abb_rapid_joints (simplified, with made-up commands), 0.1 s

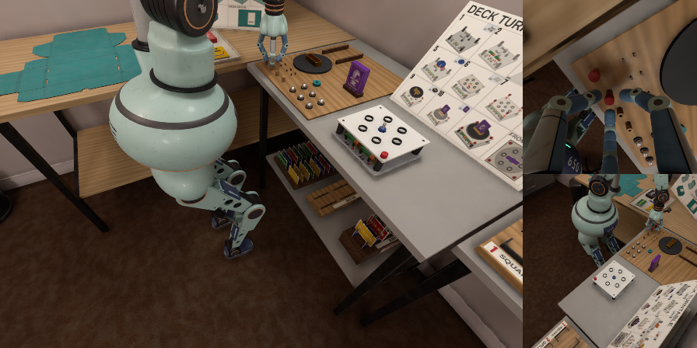R joints -27 21 134 -13 18 97, 288 157 847, 0 0 -100, 53 -85 0, 30, tips 0 -22 146, 21 12 146, -19 11 146. Torso joints 263. Base. Camera -155 -623 1278, 30 57 -77, 89 -45 2
MoveAbsJ [-26.5,21.1,134.0,-13.1,17.5,97.1], v10, fine, tool0;
g_MoveTo 29.8;
Set_thumb [0.0,-22.1,146.4];
Set_index [20.9,12.4,146.4];
Set_middle [-19.2,11.5,146.4];
Set_torso [262.8];
Set_base [0.0,0.0,0.0];

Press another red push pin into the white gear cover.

MoveAbsJ [-26.4,21.9,134.1,-13.8,16.6,97.6], v60, fine, tool0;
g_MoveTo 21.4;
Set_thumb [0.0,-18.3,146.4];
Set_index [16.9,9.4,146.4];
Set_middle [-15.2,9.5,146.4];
Set_base [-0.2,0.0,0.0];
